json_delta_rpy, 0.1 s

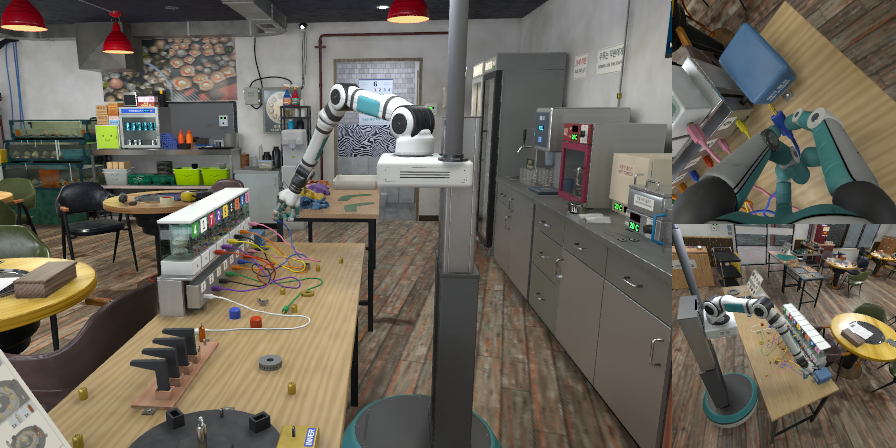R 632 -449 964, 51 -8 -86, -85 13 -52, 39, tips 0 28 100, 11 0 143, 16 22 108, -16 22 108, -13 -1 143. Base. Camera 93 1765 1418, 12 -97 -21, -99 -12 -1

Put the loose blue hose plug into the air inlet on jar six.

{"arm": {"position": {"x": -3.8, "y": -2.5, "z": -22.8}, "rotation": {"roll": -0.2, "pitch": 0.2, "yaw": -1.3}}}
